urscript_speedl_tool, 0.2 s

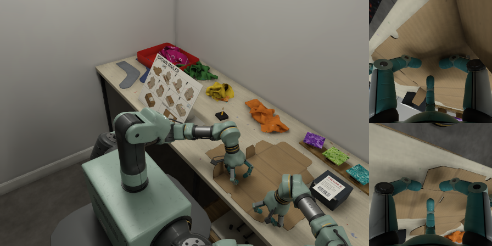R 354 966 631, -11 97 21, -40 -23 89, 40, tips 0 -28 133, 24 14 133, -24 14 133. L 269 969 803, 27 93 -25, -54 37 76, 39, tips 0 27 131, 24 -14 133, -24 -14 133. Base. Camera 984, 2 63 77, 100 -3 0

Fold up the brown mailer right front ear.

speedl(in_tool([0.006, 0.016, 0.039, 0.00, 0.00, 0.00]), a=5) # right
rq_move(183) # right
set_thumb([0.000, 0.000, 0.000]) # right
set_index([0.000, 0.000, 0.000]) # right
set_middle([0.000, 0.000, 0.000]) # right
speedl(in_tool([0.000, 0.000, 0.000, 0.00, 0.00, 0.00]), a=5) # left
rq_move(182) # left
set_thumb([0.000, 0.000, 0.000]) # left
set_index([0.000, 0.000, 0.000]) # left
set_middle([0.000, 0.000, 0.000]) # left
set_base([0.000, 0.000, 0.00])
